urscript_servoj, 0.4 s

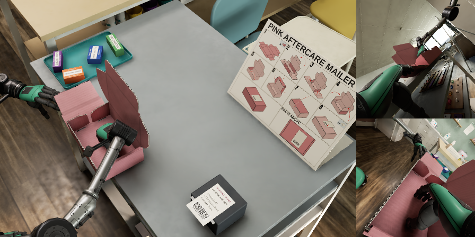R joints 69 22 -58 64 88 -73 -59, 580 -43 838, 1 0 -100, 2 100 0, 61, tips 15 9 125, 21 84 126, 4 85 126, -13 85 121, -27 88 110. L joints 12 30 4 79 118 -69 -96, 510 243 802, 41 -64 -65, -28 59 -76, 96, tips 15 22 118, 21 -113 120, 4 -113 121, -12 -114 117, -28 -111 97. Torso joints 228. Base. Camera 324 -758 1895, 38 50 -78, 80 -60 0
servoj([1.2095, 0.3826, -1.0205, 1.1169, 1.5377, -1.2816, -1.0308]) # right
rq_move(94) # right
set_thumb([0.015, 0.009, 0.125]) # right
set_index([0.021, 0.084, 0.126]) # right
set_middle([0.004, 0.085, 0.126]) # right
set_ring([-0.013, 0.085, 0.121]) # right
set_little([-0.027, 0.088, 0.110]) # right
servoj([0.2059, 0.5313, 0.0710, 1.3796, 2.0578, -1.2036, -1.6807]) # left
rq_move(0) # left
set_thumb([0.015, 0.022, 0.118]) # left
set_index([0.021, -0.113, 0.120]) # left
set_middle([0.004, -0.113, 0.121]) # left
set_ring([-0.012, -0.114, 0.117]) # left
set_little([-0.028, -0.111, 0.097]) # left
set_torso([0.228])
set_base([0.000, 0.000, 0.0000])

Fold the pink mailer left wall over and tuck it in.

servoj([1.2096, 0.3698, -1.0416, 1.0909, 1.5199, -1.2902, -1.0342]) # right
rq_move(92) # right
set_index([0.021, 0.082, 0.126]) # right
set_middle([0.005, 0.089, 0.127]) # right
set_ring([-0.012, 0.085, 0.121]) # right
servoj([0.5827, 0.6058, -0.1405, 1.2823, 1.9375, -1.3942, -1.5435]) # left
set_thumb([0.015, 0.008, 0.122]) # left
set_index([0.021, -0.102, 0.124]) # left
set_middle([0.004, -0.107, 0.123]) # left
set_ring([-0.013, -0.113, 0.119]) # left
set_little([-0.028, -0.110, 0.099]) # left
